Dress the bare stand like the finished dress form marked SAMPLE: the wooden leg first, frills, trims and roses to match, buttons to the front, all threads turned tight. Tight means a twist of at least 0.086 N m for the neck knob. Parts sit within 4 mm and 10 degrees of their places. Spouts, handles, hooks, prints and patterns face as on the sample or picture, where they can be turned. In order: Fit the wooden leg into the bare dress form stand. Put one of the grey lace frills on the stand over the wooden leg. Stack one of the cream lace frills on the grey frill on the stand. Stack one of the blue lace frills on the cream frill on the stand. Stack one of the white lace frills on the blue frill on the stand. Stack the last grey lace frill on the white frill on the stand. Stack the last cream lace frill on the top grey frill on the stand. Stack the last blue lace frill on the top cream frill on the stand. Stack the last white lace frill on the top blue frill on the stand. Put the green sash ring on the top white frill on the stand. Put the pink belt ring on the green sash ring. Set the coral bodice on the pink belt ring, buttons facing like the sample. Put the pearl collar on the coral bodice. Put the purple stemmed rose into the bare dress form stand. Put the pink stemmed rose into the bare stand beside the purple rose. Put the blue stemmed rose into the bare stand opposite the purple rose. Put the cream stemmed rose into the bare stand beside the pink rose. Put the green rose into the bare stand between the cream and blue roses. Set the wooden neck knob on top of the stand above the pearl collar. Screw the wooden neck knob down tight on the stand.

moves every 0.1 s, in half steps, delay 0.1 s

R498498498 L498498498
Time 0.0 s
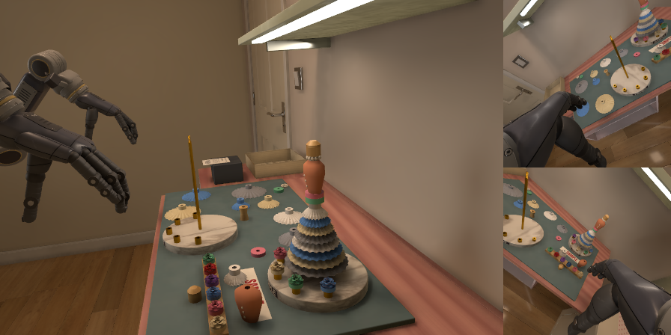C516 R436540366500600500596500527096t515488623i521606624m504606625r487607622l472604602e391531296 L401540485500600500404500473096t515512623i521394624m504394625r487393622l472396602e319539497

B503501500
B510505498
B519511496
B528516495
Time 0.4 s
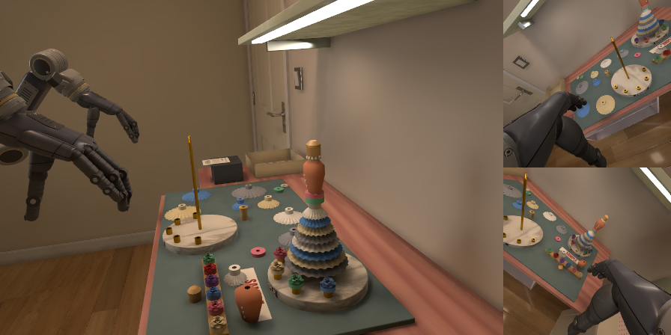C516 R437540367500600500596500527096t515488623i521606624m504606625r487607622l472604602e392531297 L403539485500600500404500473096t515512623i521394624m504394625r487393622l472396602e321539499

B536520494
B543524493
B548527492
B552528491
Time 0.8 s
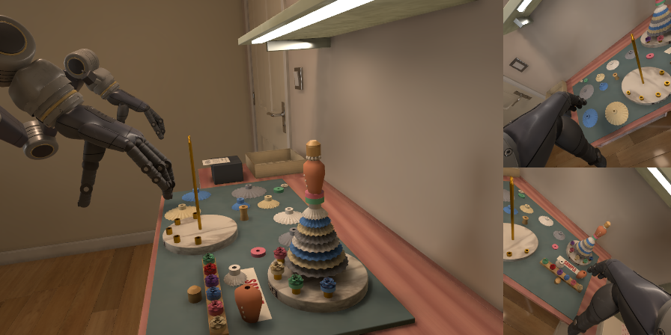C516 R451540379500600500597500525096t515488623i521606624m504606625r487607622l472604602e403531308 L419539498500600500403500475096t515512623i521394624m504394625r487393622l472396602e336539511

B553528490
B553528491
B551528491
L496498499 B548526492
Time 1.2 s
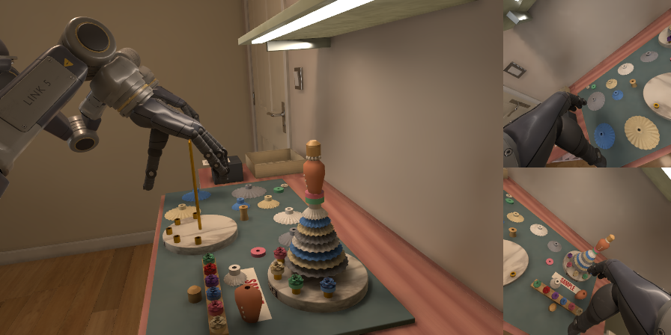C516 R471540393500600500597500522096t515488623i521606624m504606625r487607622l472604602e420531323 L442540513500600500403500478096t515512623i521394624m504394625r487393622l472396602e359539528

R496498499 B542524493
B536520494
B528516495
B519511496
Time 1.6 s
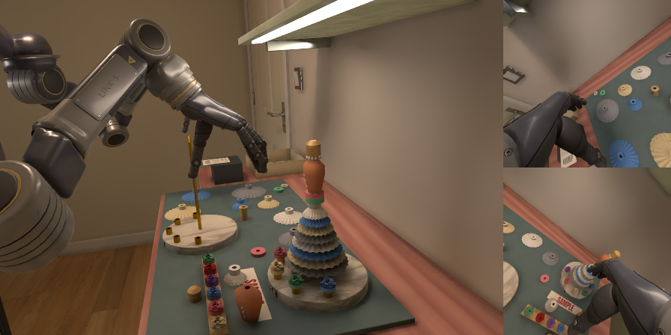C516 R486540405500600500598500520096t515488623i521606624m504606625r487607622l472604602e434531336 L460540525500600500402500480096t515512623i521394624m504394625r487393622l472396602e377539542

B510505498
hold
hold
hold
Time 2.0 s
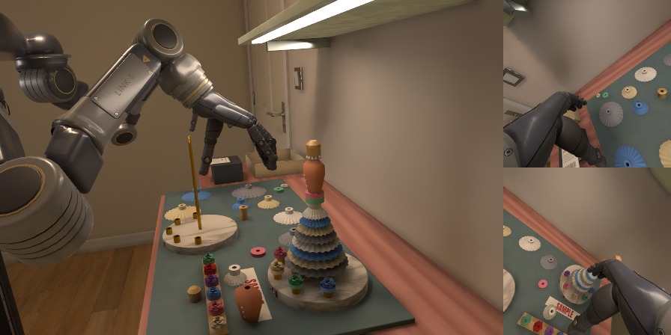C516 R489540406500600500598500520096t515488623i521606624m504606625r487607622l472604602e438531339 L463540527500600500402500480096t515512623i521394624m504394625r487393622l472396602e383539546

hold
hold
hold
hold
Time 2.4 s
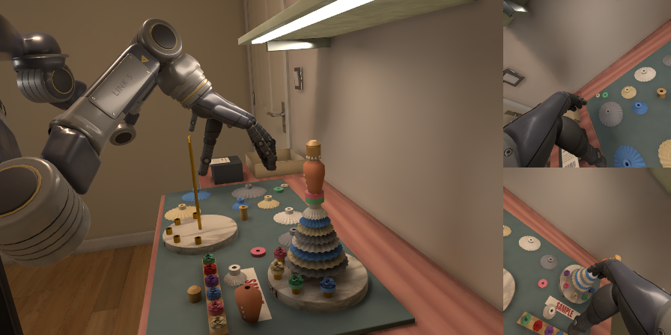C516 R489540406500600500598500520096t515488623i521606624m504606625r487607622l472604602e438531339 L463540527500600500402500480096t515512623i521394624m504394625r487393622l472396602e383539546

hold
hold
Li499500500m500507500r500502500
Li497500500m500533494r500520501l501508504
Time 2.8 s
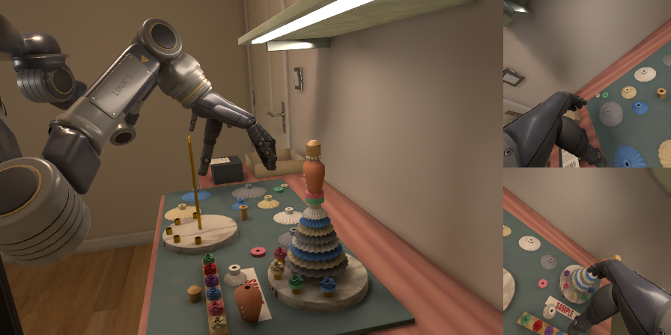C516 R489540406500600500598500520096t515488623i521606624m504606625r487607622l472604602e438531339 L463539527500600500402500480096t515512623i521394624m504394625r487393622l472396602e383539546

Li495500500m501555473r501551487l503537506
Lm502549457r502561457l507561486
Li497500500m502526462r502540448l506552460
Ll504524456
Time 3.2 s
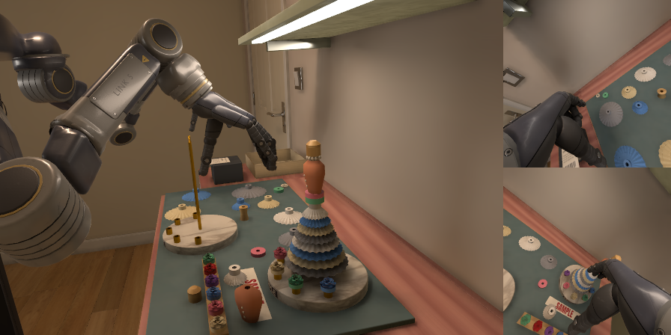C516 R489540406500600500598500520096t515488623i521606624m504606625r487607622l472604602e438531339 L463540527500600500402500480072t515512623i516396624m505453590r489456592l477450599e383539546

Lm500502493r501501488l500503472
Lm500500495r500500498l500500492
L500502498t500496501i500508501m500500496r500500496l500499496
L504512487496498499500t500488501i500516501
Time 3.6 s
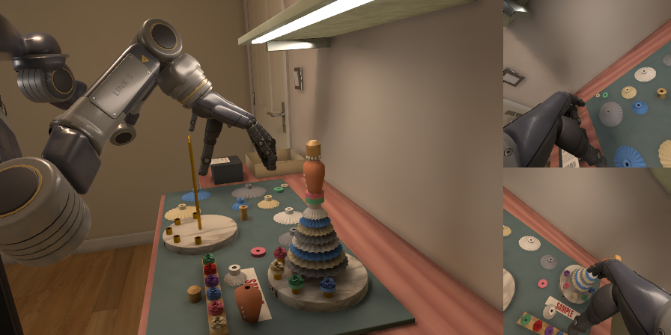C516 R489540406500600500598500520096t515488623i521606624m504606625r487607622l472604602e438531339 L463540527500600500402500480071t515512623i515395624m506457576r490460569l479462562e383539546

L511522474492496497500t500487501i500515501
L515534462489496495500t500487500i500513500
L518544453485494494500t500488500i500513500
L519546449483494494500t500487500i500512500
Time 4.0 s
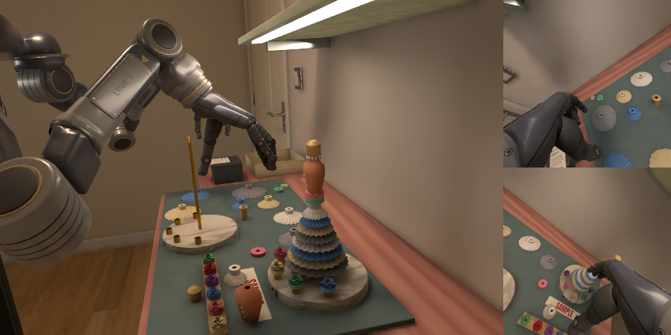C516 R489540406500600500598500520096t515488623i521606624m504606625r487607622l472604602e438531339 L466546520502600493403501478045t515496624i515415625m506457575r490460566l478461559e384543543

L521544451485494494500t500488500i500505500
L521546451485492494500t500490500i500504500
L519546451485492494500i501509499m500500499l501500499e495532466
L519546451485494494500t500501500i500503500m500499500l501500500e494528469
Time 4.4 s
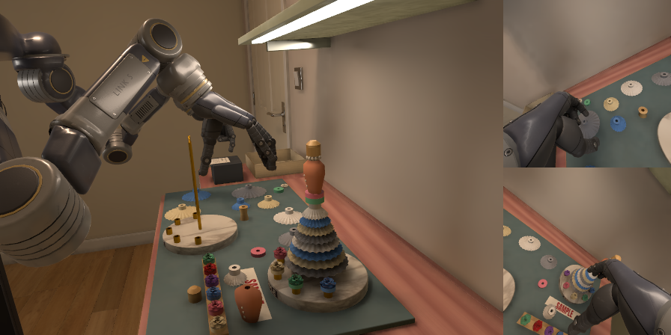C516 R489540406500600500598500520096t515488623i521606624m504606625r487607622l472604602e438531339 L472556509507598481404501472026t515482624i515425625m506457574r490460566l478461559e383552534

L521544449483494494500t500495499i500506499
L521544449483494494500t500499500i499497501
L521544451485492494500
L521544449485492494500
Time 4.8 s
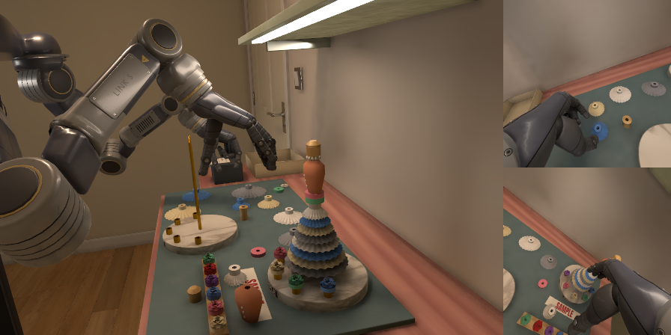C516 R489540406500600500598500520096t515488623i521606624m504606625r487607622l472604602e438531339 L477567497512594469406501467023t515479624i515428625m506456574r490460566l479461559e382559526

L519546451485494494500m500501500
L520548453485494494500
L518548455485492494500
L513542466487494496500
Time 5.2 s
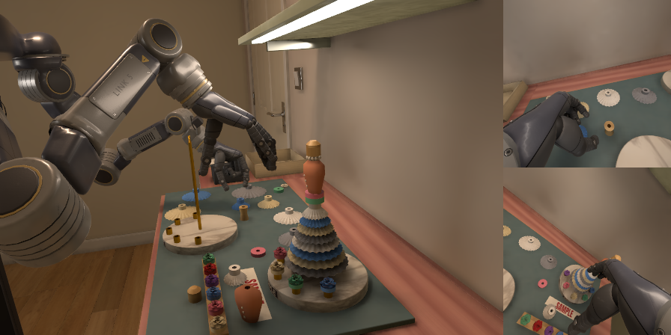C516 R489540406500600500598500520096t515488623i521606624m504606625r487607622l472604602e438531339 L482577486517590459407501462024t515480624i515426626m506457574r490460566l479461559e380564517

L507532479492496497500e490508485
L503516490495498497500
hold
hold
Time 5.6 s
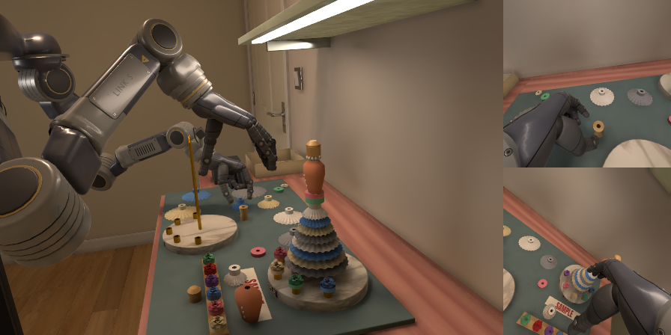C516 R489540406500600500598500520096t515488623i521606624m504606625r487607622l472604602e438531339 L484583481520587455408501460024t515480624i515426626m506457574r490460566l479461559e377567513

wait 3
L496498501
hold
L496498501
hold
hold
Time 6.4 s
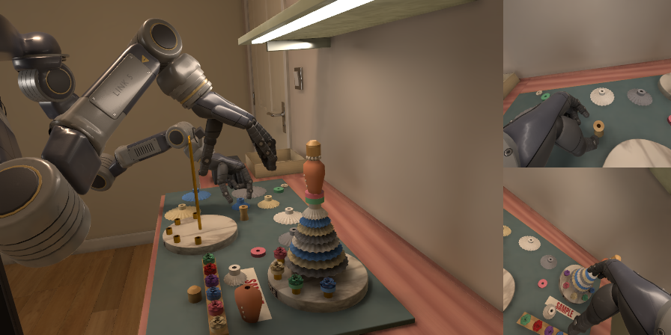C516 R489540406500600500598500520096t515488623i521606624m504606625r487607622l472604602e438531339 L484583481521587455408501460024t515480624i515426626m506457574r490460566l479461559e377567512

L501512494
L504524487
L504530485
L504528485498498500500
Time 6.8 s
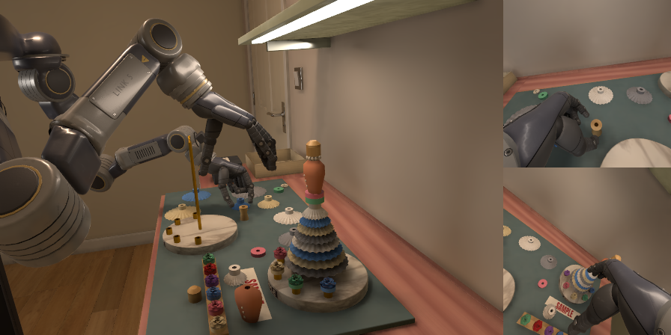C516 R489540406500600500598500520096t515488623i521606624m504606625r487607622l472604602e438531339 L485586480520587455408501460024t515480624i515426626m506457574r490460566l479461559e377567511

L504524487
L503518492500498502500t500496500i500507499
L501510494500500500500t500495500
Lt500495500i500506500
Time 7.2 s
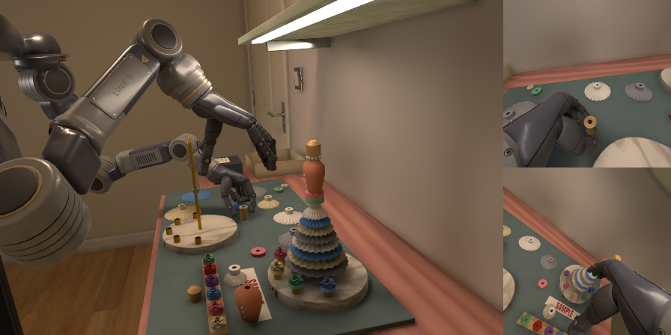C516 R489540406500600500598500520096t515488623i521606624m504606625r487607622l472604602e438531339 L486591477520587455409500459020t515478624i515430625m506457574r490460566l479461559e377568510

Lt500496500i500504500
Lt500496500i500505500
Lt499496500i500506500
Lt499495500i500505500
